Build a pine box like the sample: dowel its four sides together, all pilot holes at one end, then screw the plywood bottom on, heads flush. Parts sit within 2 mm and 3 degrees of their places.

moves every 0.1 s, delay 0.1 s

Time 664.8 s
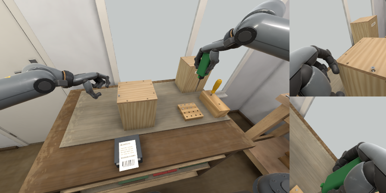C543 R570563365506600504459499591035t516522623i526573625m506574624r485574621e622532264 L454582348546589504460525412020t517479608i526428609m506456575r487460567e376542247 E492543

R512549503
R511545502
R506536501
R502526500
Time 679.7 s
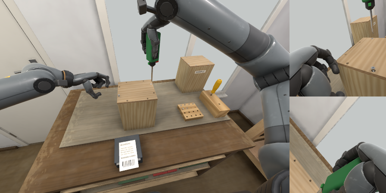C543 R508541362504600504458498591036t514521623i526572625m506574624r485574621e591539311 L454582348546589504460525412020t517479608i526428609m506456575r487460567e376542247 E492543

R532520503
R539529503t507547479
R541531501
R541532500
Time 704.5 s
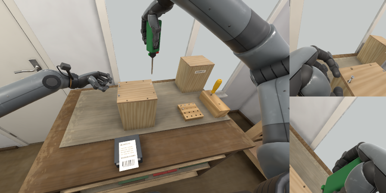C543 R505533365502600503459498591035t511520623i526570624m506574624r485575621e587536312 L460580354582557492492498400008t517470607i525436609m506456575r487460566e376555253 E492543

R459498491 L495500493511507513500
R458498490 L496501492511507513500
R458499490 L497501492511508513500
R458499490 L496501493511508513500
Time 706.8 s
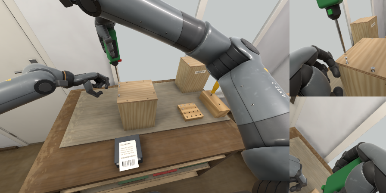C543 R467538357502600503459498591035t510521623i526570624m506574624r485575621e558532319 L454582348546588504460525412008t517470607i525436609m506456575r487460566e375549248 E492543

R501505500
R501504499500500500500
R501503499
R500502500
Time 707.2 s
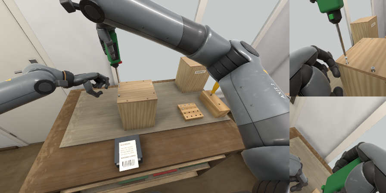C543 R468540357501600503459497591035t510521623i526570624m506574624r485575621e559533319 L454582348546588504460525412008t517470607i525436609m506456575r487460566e375549248 E492543

R500501500e502498499
R500502499
hold
R499501500
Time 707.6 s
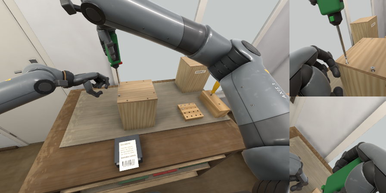C543 R468541357501600504459497591035t510521623i526570624m506574624r485575621e559533319 L454582348546588504460525412008t517470607i525436609m506456575r487460566e375549248 E492543

R499502500
hold
R500502500
hold
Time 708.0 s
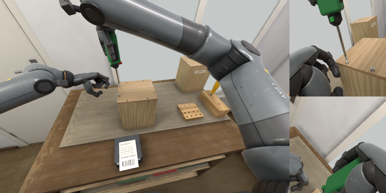C543 R467541357501600504459497591035t510521623i526570624m506574624r485575621e559533319 L454582348546588504460525412008t517470607i525436609m506456575r487460566e375549248 E492543

hold
hold
hold
hold
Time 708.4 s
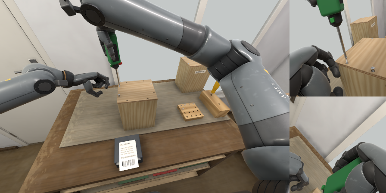C543 R467542357501600504459497591035t510521623i526570624m506574624r485575621e559533319 L454582348546588504460525412008t517470607i525436609m506456575r487460566e375549248 E492543

hold
hold
hold
R501501500
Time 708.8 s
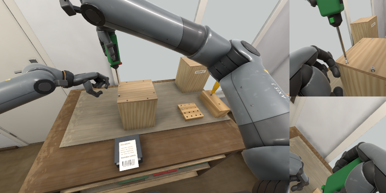C543 R467541357501600504459497591035t510521623i526570624m506574624r485575621e559533319 L454582348546588504460525412008t517470607i525436609m506456575r487460566e375549248 E492543

R501502500t510547480
R500504500
R500507500
R500508500
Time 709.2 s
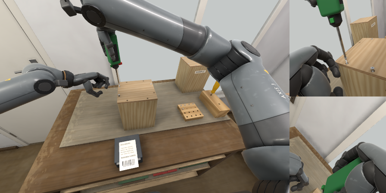C543 R467542357501600504459497591035t510521623i526570624m506574624r485575621e559533319 L454582348546588504460525412008t517470607i525436609m506456575r487460566e375549248 E492543

R500510501
R500511502
R500513502
R500514502
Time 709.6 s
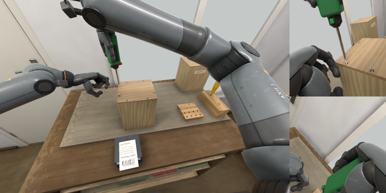C543 R467542357501600505458496591035t510521623i526570624m506574624r485575621e560534320 L454582348546588504460525412008t517470607i525436609m506456575r487460566e375549248 E492543

R500515502t512547480
R500515503
R500516503
hold
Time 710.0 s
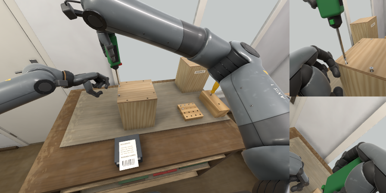C543 R467542357501600506458495591035t511521623i526570624m506574624r485575621e560534320 L454582348546588504460525412008t517470607i525436609m506456575r487460566e375549249 E492543

R500515503
hold
hold
hold
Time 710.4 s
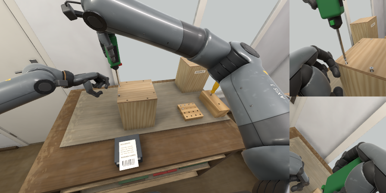C543 R467543357501600506458495591035t511520623i526570624m506574624r485575621e560534320 L454582348546588504460525412008t517470607i525436609m506456575r487460566e375549249 E492543

hold
hold
hold
hold
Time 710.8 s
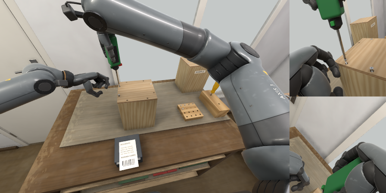C543 R467543357501600505458496591035t511520623i526570624m506574624r485575621e560534320 L454582348546588504460525412008t517470607i525436609m506456575r487460566e375549248 E492543

hold
hold
hold
hold
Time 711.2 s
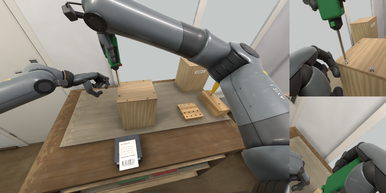C543 R467543357501600505458496591035t511520623i526570624m506574624r485575621e560535320 L454582348546588504460525412008t517470607i525436609m506456575r487460566e375549248 E492543

R500513502
R501515502
R501516502
hold
